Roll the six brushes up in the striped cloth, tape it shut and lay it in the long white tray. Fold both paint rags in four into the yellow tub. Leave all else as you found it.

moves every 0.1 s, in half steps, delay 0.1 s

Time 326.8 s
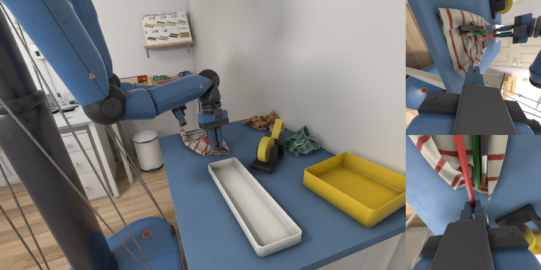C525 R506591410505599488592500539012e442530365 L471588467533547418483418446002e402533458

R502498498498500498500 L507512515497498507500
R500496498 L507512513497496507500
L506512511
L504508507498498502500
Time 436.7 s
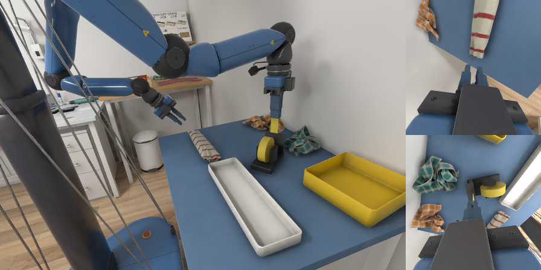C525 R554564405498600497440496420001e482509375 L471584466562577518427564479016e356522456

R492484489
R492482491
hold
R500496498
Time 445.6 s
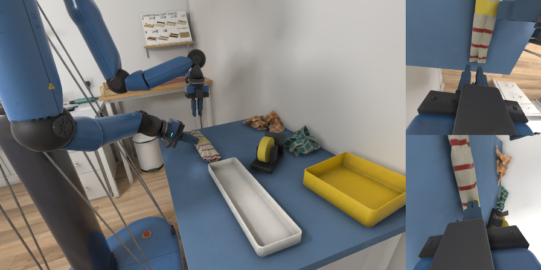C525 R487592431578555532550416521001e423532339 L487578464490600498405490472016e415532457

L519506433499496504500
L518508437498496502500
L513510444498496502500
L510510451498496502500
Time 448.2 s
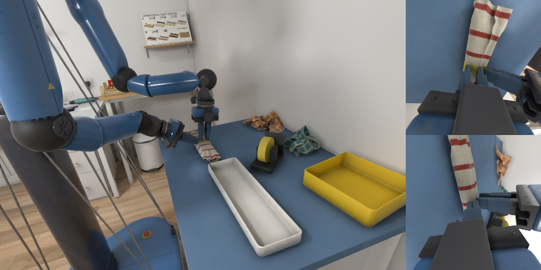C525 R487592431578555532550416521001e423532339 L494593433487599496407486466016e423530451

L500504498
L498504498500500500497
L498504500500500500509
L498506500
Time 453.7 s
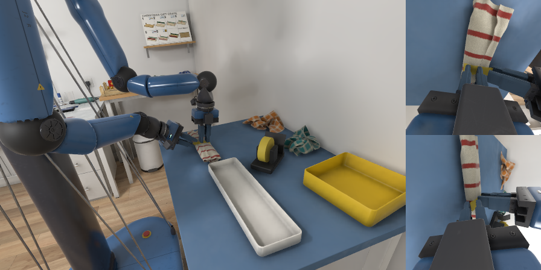C525 R484593429572558538551419527014e422531335 L494595433487599495407486466015e423530451

R493502495497492505500
R491500494497492507500
R490496492495492507500
R490496492495492507500
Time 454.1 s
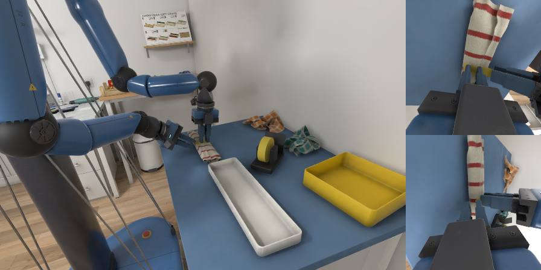C525 R482594428567562541553422533014e420531332 L494595433487599495407486466015e423530451

R493496497
hold
hold
hold
hold
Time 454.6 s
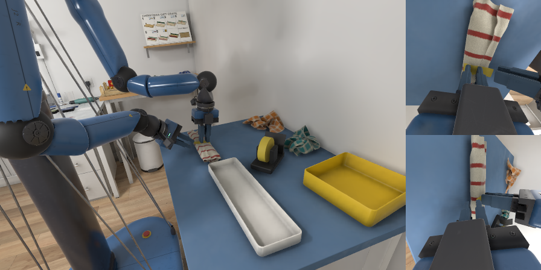C525 R481593427564564542554423535014e419530330 L494595433487599495407486466015e423530450

R500494500498502502496
R500488500497506505494
R500486500497508505500
R498488502497508505500
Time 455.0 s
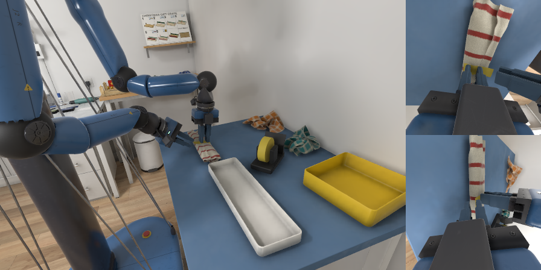C525 R481591427564566539556425535007e420530331 L494595433487599495407486466015e423530451

R499492504497506505494
R501494504497508505500
R505498503497510505500
R509500506499510504500
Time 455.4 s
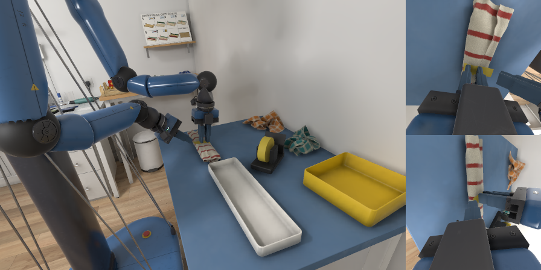C525 R481590427564569534561428533000e421531333 L494595433487599495407486466015e423530450

R512502508499512504500
R514502507497512505500
R511504504
R509506502500502502500
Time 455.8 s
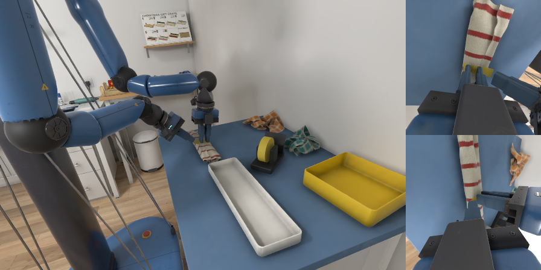C525 R483590429564572527566430529000e422532338 L494595433487599495407486466015e423530450

R507508503500502500500
R507510503500502500500
R505512503500502500500
R504512501
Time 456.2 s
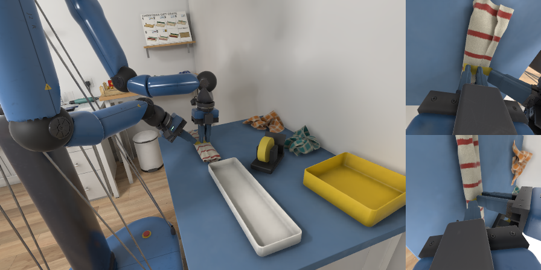C525 R485592429564572527566431528000e422532340 L494595433487599495407486466015e423530451

hold
R500502500
hold
hold
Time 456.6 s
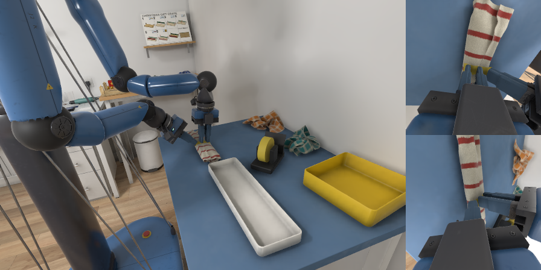C525 R485593430564572526566431528000e423532340 L494595433487599495407486466015e423530451

hold
R502500502
hold
R502502500
R502502500
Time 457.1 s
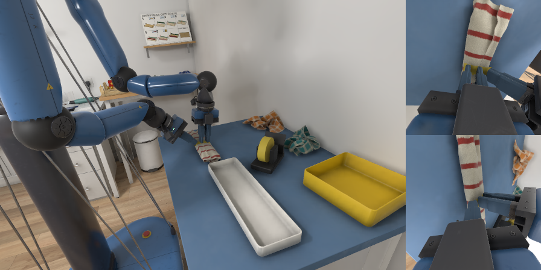C525 R485593430564572526566431528000e423532341 L494595433487599495407486466015e423530451

hold
hold
R502502502
hold
hold
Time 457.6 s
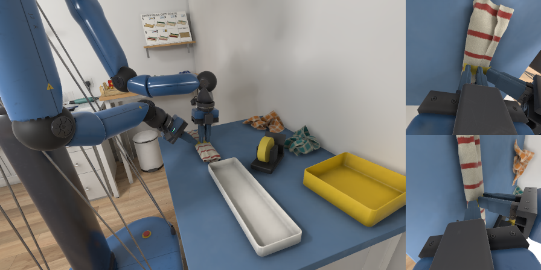C525 R485594430564572526566431528000e423532341 L494595433487599495407486466015e423530451

hold
hold
R502502500
hold
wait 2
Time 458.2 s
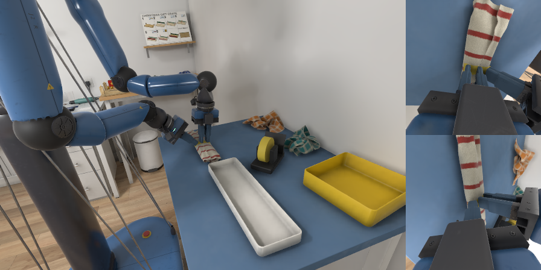C525 R486594430564572526566431528000e423532341 L494595433487599495407486466015e423530450

hold
hold
R502502502
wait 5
R502502500
hold
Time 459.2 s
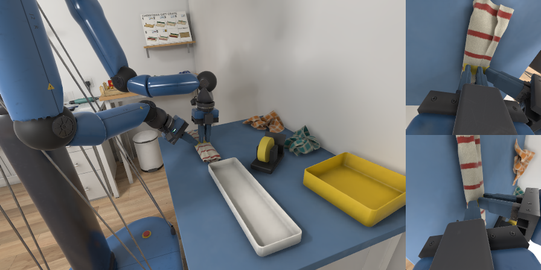C525 R486594430564572526566431528000e423532341 L494595433487599495407486466015e423530450

hold
R502500502
hold
hold
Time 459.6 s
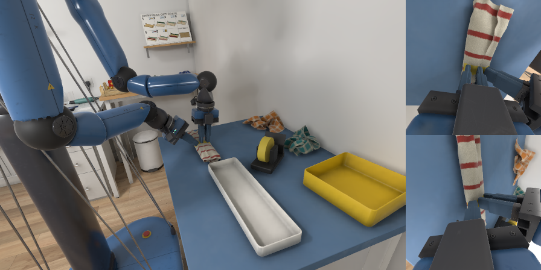C525 R486595430564572526566431528000e423532342 L494595433487599495407486466015e423530450

R502502502
hold
hold
hold
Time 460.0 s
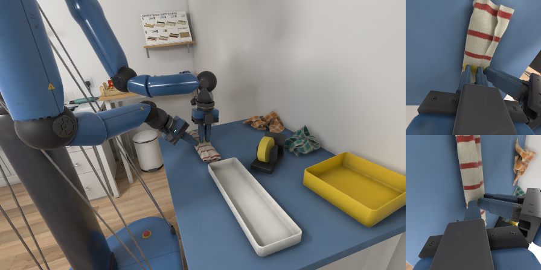C525 R487595430564572526566431528000e423532342 L494595433487599495407486466015e423530450

hold
hold
L498498500500500502500
L500490500
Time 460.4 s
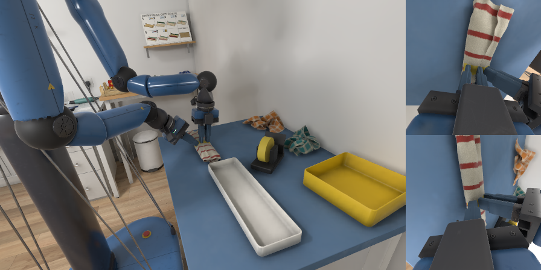C525 R486595430564572526566431528000e423532342 L493595433487599495407486466015e423530450

L504488501498498502500
L506490501497498505500
L507496503497500507500
L509500502497500507500
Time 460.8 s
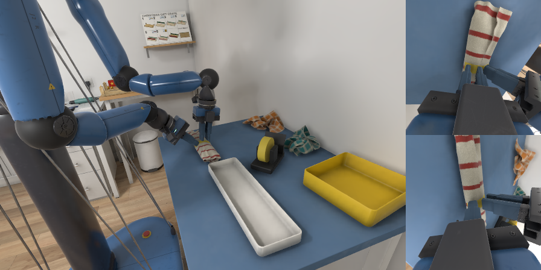C525 R487595430564572526566431528000e423532342 L494593433484598494408483465015e425529450

L509502502497500507500
L507504503
L502508502498500502500
L500508500500500502500
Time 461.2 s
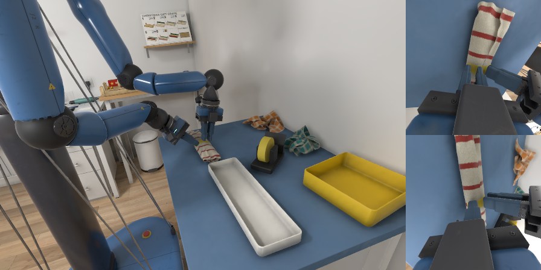C525 R487595430564572526566431528000e423532342 L496593433480598492409479465015e429528450

L500506500
hold
hold
hold
hold
